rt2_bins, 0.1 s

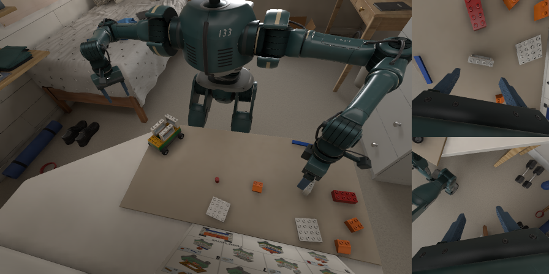R 259 -390 131, 0 0 -100, 77 -63 0, 69. L 401 408 89, 0 0 -100, 93 -37 0, 88. Base. Camera 744 225 653, -56 -25 -79, -32 95 -7

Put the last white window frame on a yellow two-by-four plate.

0 128 128 128 128 128 128 95 129 134 126 129 128 130 51 128 128 128
